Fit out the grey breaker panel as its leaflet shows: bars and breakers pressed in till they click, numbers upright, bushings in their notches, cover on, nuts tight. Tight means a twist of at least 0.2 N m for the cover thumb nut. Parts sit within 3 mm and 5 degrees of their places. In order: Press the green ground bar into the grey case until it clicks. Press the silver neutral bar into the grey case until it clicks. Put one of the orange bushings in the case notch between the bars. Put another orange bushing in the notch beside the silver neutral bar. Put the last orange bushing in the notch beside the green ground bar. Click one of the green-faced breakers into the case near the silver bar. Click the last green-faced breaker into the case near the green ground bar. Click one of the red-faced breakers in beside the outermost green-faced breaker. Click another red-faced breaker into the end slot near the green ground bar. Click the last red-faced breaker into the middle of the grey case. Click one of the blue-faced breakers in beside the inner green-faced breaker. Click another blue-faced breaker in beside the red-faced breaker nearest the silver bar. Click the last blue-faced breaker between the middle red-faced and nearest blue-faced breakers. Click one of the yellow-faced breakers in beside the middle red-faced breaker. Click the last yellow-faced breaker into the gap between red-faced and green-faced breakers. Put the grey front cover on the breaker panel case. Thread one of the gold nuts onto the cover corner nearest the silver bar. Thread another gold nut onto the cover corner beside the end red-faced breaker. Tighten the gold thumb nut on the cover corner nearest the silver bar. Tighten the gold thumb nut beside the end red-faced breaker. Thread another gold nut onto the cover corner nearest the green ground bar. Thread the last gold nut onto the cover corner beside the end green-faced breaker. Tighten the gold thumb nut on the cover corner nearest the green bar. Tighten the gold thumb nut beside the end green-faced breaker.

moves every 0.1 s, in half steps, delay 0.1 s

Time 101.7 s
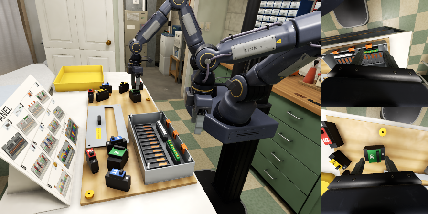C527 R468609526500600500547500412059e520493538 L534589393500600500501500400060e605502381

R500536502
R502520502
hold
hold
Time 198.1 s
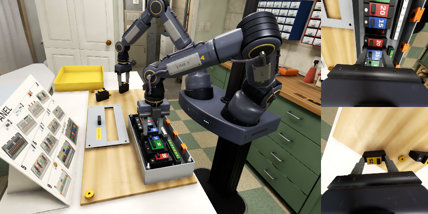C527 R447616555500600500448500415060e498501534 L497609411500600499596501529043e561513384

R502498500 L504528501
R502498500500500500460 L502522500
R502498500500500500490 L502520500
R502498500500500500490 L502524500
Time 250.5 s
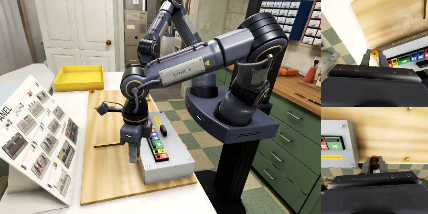C527 R488601478499600500460500592023e514497538 L486601367500600499513501599024e558514375

R534500472500478500500 L518502509502466500500e483460549
R534500472500478500500 L518498509500466500500e473450571
R536500470500478500500 L518498509500464500500e464452582
R536502470500478500500 L520500509500460500500e461460585
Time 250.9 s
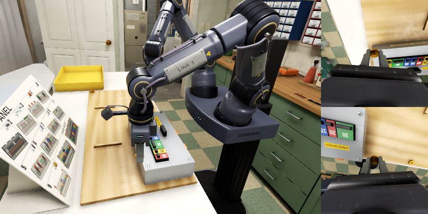C527 R495601472499600500446499584023e513497534 L489602369500600500487500599024e556506384

R536504470498476500500 L521502507498460500500e460470583
R536504470498476500500 L523504507498460500500e460480581
R536510470500478500500 L521506507498460500500e455490578
R536522470500478500500 L521516507500458498500e451502572
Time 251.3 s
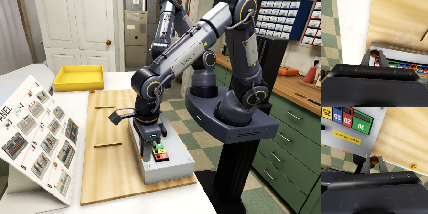C527 R502602465499600500432500573023e512498529 L494603370500600500459500591024e549499402

R529528475500482500500 L519522505500464498500e452510556
R516520487 L510518502e467512535
R506510497 L506508501498494500500e482508517
R502504502498500500500 L504504501e489506510
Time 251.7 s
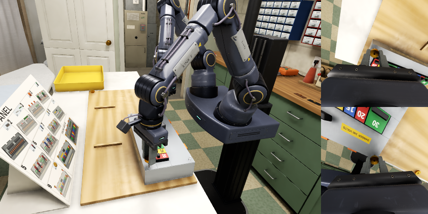C527 R506607460499600500425499566023e510500523 L496607371500600500442500581024e541499414

Le491504507
hold
hold
hold
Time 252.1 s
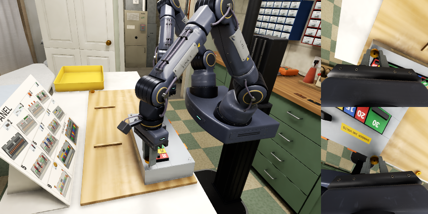C527 R506607460499600500425500566023e510501523 L496607371500600499441501581024e539500416

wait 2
L500502502502500502500
L498506500e486510502
L498512500e479514509
L500514502e481514509
L502508502
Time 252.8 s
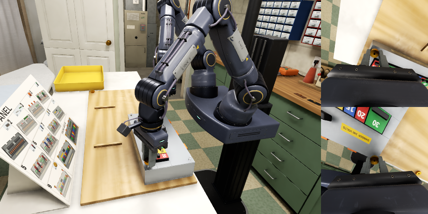C527 R506607460499600500425500566023e510500523 L496609371500600501441499581024e537502416

hold
hold
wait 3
R500502502502498498500
R500506502
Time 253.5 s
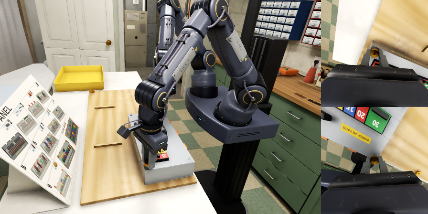C527 R506607460499600500425500566023e510501523 L496610371500600500441499581024e536502417

R500512502
R502514502
R502510502
hold
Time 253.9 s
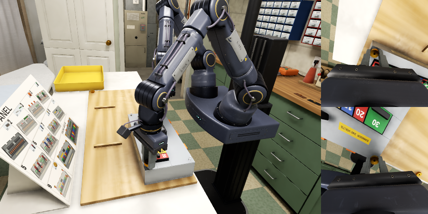C527 R506610461501600500424500565023e508502521 L496610371500600500441499581024e536502417

hold
hold
R502504502 L502504502
R502508502498508502500 L502508502500508498500e483510509
R502508502498550502500 L502508502500548498500e490508500
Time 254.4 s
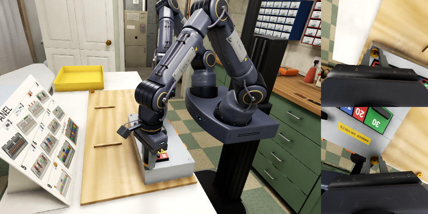C527 R506611461500600500424500565023e508502521 L496611371499600500441499581024e536502417

R502502502500594500500 L500502502500594500500
R502500500500616500500 L502500502500616502500
R502500500500622500500 L502500502500622502500
R500500500500620500500e534482472 L502500502500620500500
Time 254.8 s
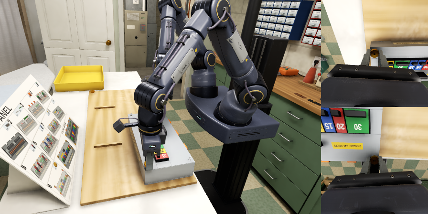C527 R506612460500600500472500596023e512499518 L496612371500600500494500600023e537502414

R500500500500622500500 L502500502500622500500
R500500500500622500500 L502500502502622500500
R500500500500620500500 L502500502502620500500
R498500500500622500500 L502500502500622500500
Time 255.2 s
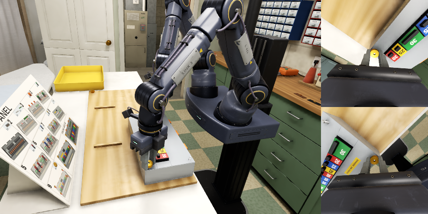C527 R506612460500600500556500583023e519496512 L496612371500600500573500568023e543501406

R498500500500622500500 L502500502500622500500
R498500502500620500500e538490470 L502500502502620500500
R498500502500622502500 L502500502500622500500
R498500502500622502500 L502500502500622500500
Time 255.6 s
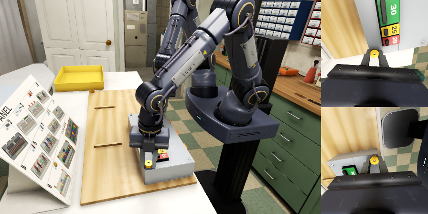C527 R506612460500600500600500509023e526493507 L496612371500600500599500487023e548501399

R498500502500622500500 L502500502500622500500
R498500502500622502500 L502500502500622500500
R499500504500622502500 L502500502500622500500
R499500504500620502500 L502500502500620500500
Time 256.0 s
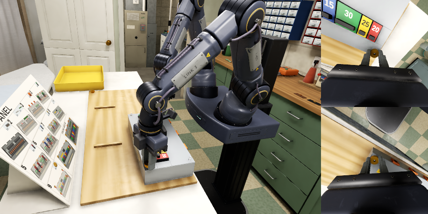C527 R506612460501600500577500436023e535492500 L496612371500600500561500421023e552502393

R499500504500620502500 L502500502500620500500
R501500504500622502500 L502502502500622500500
R501500504500620502500e546510458 L502502502500620500500
R501500504500620500500 L502502502500622500500
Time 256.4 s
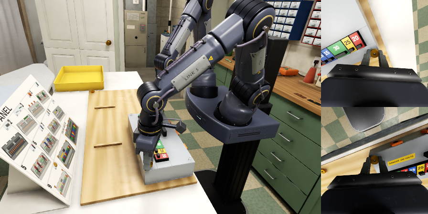C527 R506612460500600500488500401023e543492494 L496612371500600500466500406023e555504387

R501500504500620500500 L502502502500620500500
R501502504502622502500 L502502502500620500500
R503502504502622500500 L502502502500622500500
R503502504500622500500 L502502502500622500500
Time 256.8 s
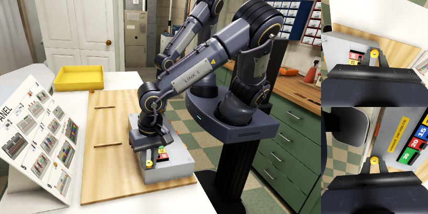C527 R506612461500600500416500446023e552495486 L496612371500600500406500466023e558507382

R503502504500622500500 L502502502500622500500
R503502504502620500500e548536454 L502502502500620500500
R502502502502622500500 L500502502500622500500e517526469
R502502502502620500500 L500502502500622500500
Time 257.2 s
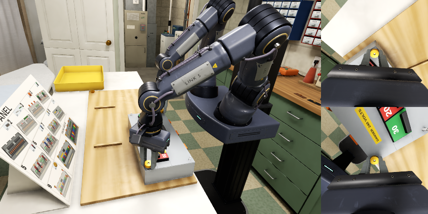C527 R506612461500600499405500531023e562500477 L496612371500600500414500552023e561510377

R502502502500610500511 L500502502500612500511
R502502502500572500500 L500502502500572500500
R502502502502528500500 L500502502500526500500
hold
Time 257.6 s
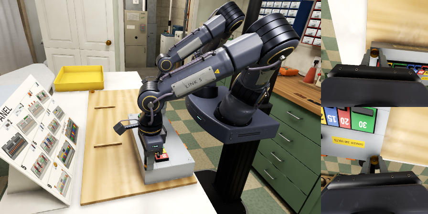C527 R506612460500600499451501587023e569507470 L496612371500600500472500596023e563514373

hold
R503498504
R503498504500490500500 L503496504500492502500
R501500504500450500500 L503496504500452500500
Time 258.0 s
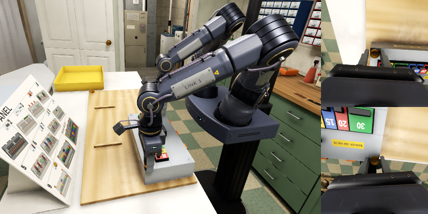C527 R506612460500600500454500589034e569507470 L496613371500600500474500597034e563514372

R501500504500408500500 L502498502500408500500
R501498504498384500500 L498498502500384500500
R502498502498380500500 L500498502500380500500
R500498502500382500500 L502498502500382500500
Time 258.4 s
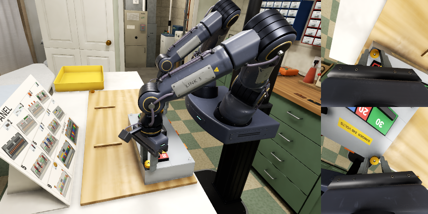C527 R506612461500600500413500550034e564502475 L496612371500600500427500568034e562511375

R500498502500384500500e462478530 L502498502500382500500
R500500502500384500500 L502498502500382500500
R502500502500382500500 L500498502500382500500
R500498502500380500500 L501498504500380498500
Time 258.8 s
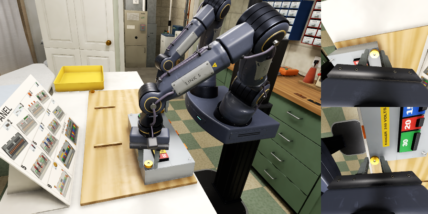C527 R506612461500600500406500466034e555496483 L496612371500600500401500488034e559508380

R500498502500382500500 L501498504500382498500
R502498502500384500500 L502498502500384500500
R502498502500382498500 L502498502500380500500
R503500504500382498500 L502498502500380500500
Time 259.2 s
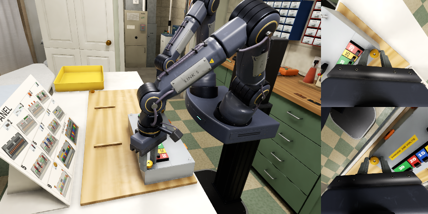C527 R506612460500600500456500410034e546493491 L496612371500600500437500423034e556505385

R500500502500380500500 L500498502500380500500e485494519
R500498502500382500500 L502498502500382498500
R500498502500382500500 L502498502500382498500
R501500504500380500500 L501498504500380500500
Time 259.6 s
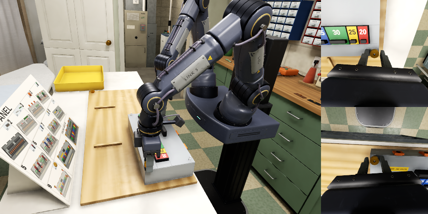C527 R506612460500600500549500413034e537492498 L496612371500600500529500404034e553503390

R503500504500380500500 L501498504498380500500
R502498502500382500500 L502498502500380500500
R500498502500382500500e465508524 L502498502500382500500
R500500502500380500500 L502498502500380500500
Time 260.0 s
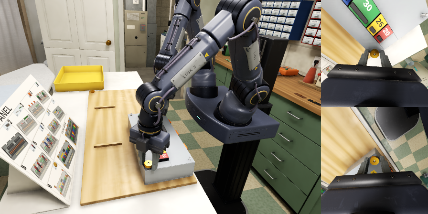C527 R506612460500600500598500482034e529493505 L496612371500600500592500461034e549502396

R502500502500380500500 L501498504500380500500
R502498502500384500500 L500498502500382500500
R500498502500380500500 L502498502500380500500
R500498502500382500500 L502498502500382500500
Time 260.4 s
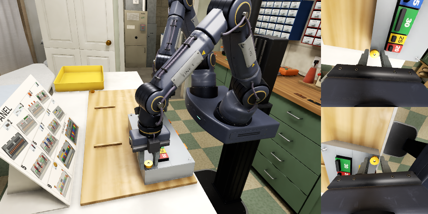C527 R506612460500600500583500556034e521495510 L496612371500600500593500536034e545501402

R502500502500380500500 L502498502500380500500
R502500502500380500500 L500498502500382500500
R500500502500382500500e471518519 L500498502500384498500e475508532
R500500502500384500500 L502498502500382498500
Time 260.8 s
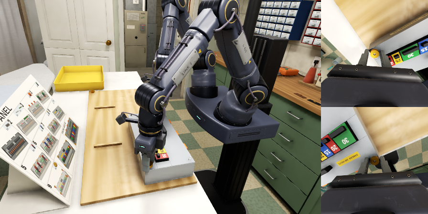C527 R506612460500600500510500599034e514499516 L496612371500600501532500595034e540501410

R502498502500382500500 L502498502498380500500
R502498502500386500500 L502500502498386500500e453524562
R500500502500396500466 L503500504500396498466e432546585
R500500502500426500500 L500498502500426500500e441546574
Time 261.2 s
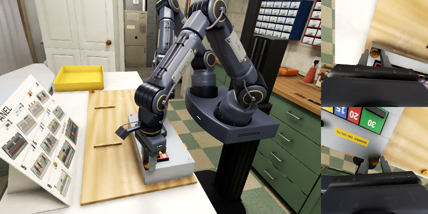C527 R506612460500600500425500566034e508503520 L496612371500600500441500581034e533504419

R500498502500468500500
R504498501500492500500 L502498500500494500500
hold
hold
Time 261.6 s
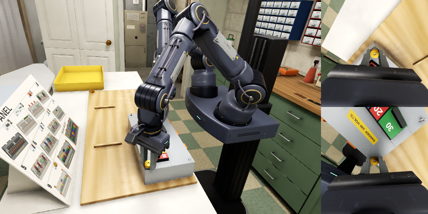C527 R506612460500600500407500537023e505505522 L496612371500600500418500557023e526510429

hold
hold
R500500502500550500500 L502498502500548500500e496504503
R500500502500598500500 L502498502500596500500
R500500502500618500500 L502500502500616500500
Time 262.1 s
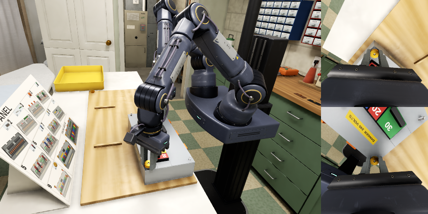C527 R506612460500600500412500548023e506504521 L496612371500600500426500567023e526510429

R500500502500620500500 L502500502500620500500
R500500502500620500500 L502498502500620502500
R500500502500620500500 L502498502500620502500
R502500502500618500500 L502498502500618500500
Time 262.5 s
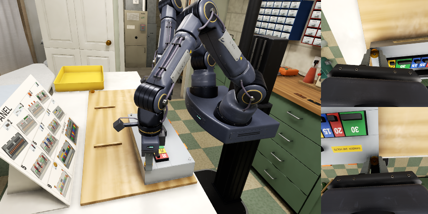C527 R506612460500600500479500598023e512499517 L496612371500600500502500600023e531506422

R502500502500616500500 L502498502500616500500
R502500502500616500500e538484472 L502498502500616500500
R500500502500616500500 L502498502500616500500
R500498502500618500500 L502498502500616500500
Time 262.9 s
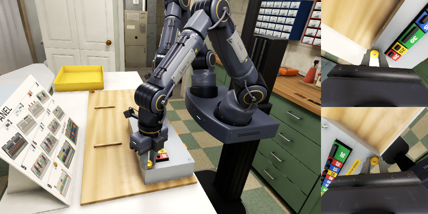C527 R506612461500600500561500579023e519496512 L496612371500600500578500563023e537502414

R500498502502616500500 L502498502500616500500
R500498500502618500500 L502498502500618500500
R500498500502618502500 L502498502500618500500
R500498500500620502500 L502498502500618500500
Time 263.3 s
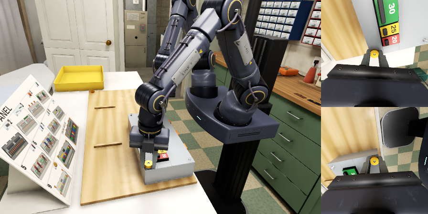C527 R506612461500600500600500506023e527493507 L496612371500600500599500483023e543501406

R500498500500618502500 L502498502500618500500
R500498500500618502500 L502498502500618500500
R500498500500616502500e543498465 L502498502500616498500
R500498500500620502500 L502498502500620500500
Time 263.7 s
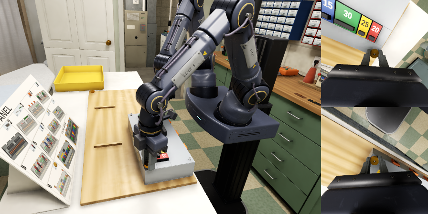C527 R506612461501600500570500428023e534492501 L496612371500600500552500414023e548501399

R498498502500620502500 L502498502500620500500
R498498502500620502500 L502498502500620500500
R498498502500618502500 L502498502500616500500
R498498502502618502500 L502498502500618500500
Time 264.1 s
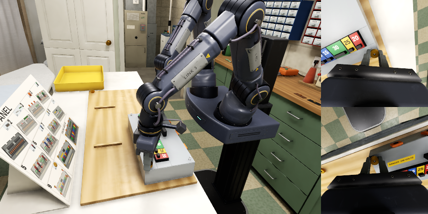C527 R506612460501600500490500400023e543492494 L496612371500600500468500405023e551502392

R498498502502616502500 L502498502500618500500
R498498502500616502500 L502498502498618500500
R498498502500618502500e548520456 L502498502498618500500
R501498504500620502500 L502498502500618500500
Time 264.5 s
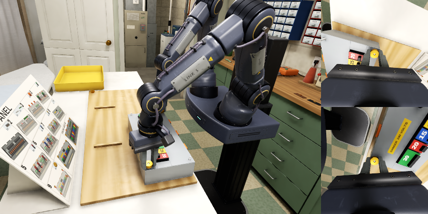C527 R506612460500600500418500442023e551495486 L496612371500600500407500462023e555504387

R501498504502618500500 L502498502500616500500
R501498504502616500500 L502498502500616500500
R501498504502616500500 L502498502500618500500
R501498504502620502500 L502498502500620500500
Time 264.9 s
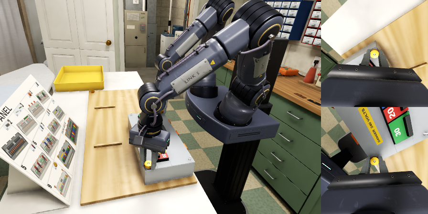C527 R506612460500600500403501524023e560500478 L496612371500600500411500545023e558507382

R501498504502608502511 L502496502500608500511
R501498504500570502500 L502496502500572500500
R500498502500526500500
hold
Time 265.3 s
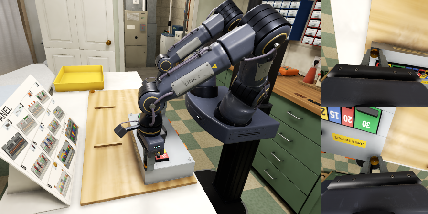C527 R506612460500600499444500583023e567506471 L496613371500600500464500593023e560509378

hold
R503500504
R503500504500492502500 L501500504500492500500
R503498504500454500500e491492509 L501500504500454500500
